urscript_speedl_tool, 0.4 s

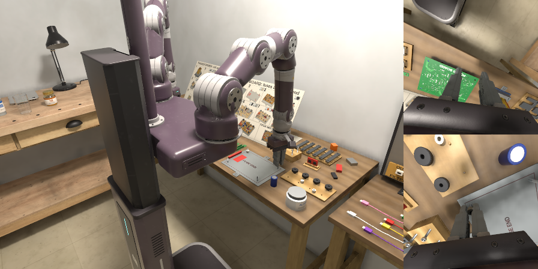R 289 639 926, 0 100 0, -93 0 -38, 11. L -179 519 1258, 0 100 -1, -80 0 60, 36. Base. Camera 678, -2 47 88, 100 5 0

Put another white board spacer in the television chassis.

speedl(in_tool([0.000, 0.000, 0.026, 0.00, 0.00, 0.00]), a=5) # right
rq_move(255) # right
speedl(in_tool([0.000, 0.000, 0.000, 0.00, 0.00, 0.00]), a=5) # left
rq_move(158) # left
set_base([0.000, 0.000, 0.000])
